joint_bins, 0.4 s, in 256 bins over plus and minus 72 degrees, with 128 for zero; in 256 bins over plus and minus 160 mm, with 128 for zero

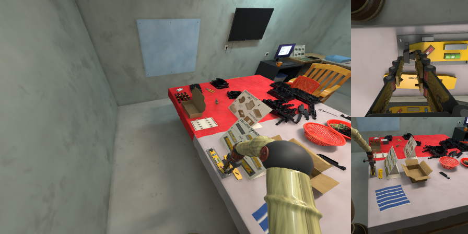R joints -10 28 36 82 0 34 51, 613 104 61, -1 -1 -100, 65 76 -1, 25. Torso joints 225. Base. Camera 51 237 974, 64 39 -66, 52 -85 0

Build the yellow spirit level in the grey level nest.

128 129 128 128 128 127 128 31 128 128 128 128
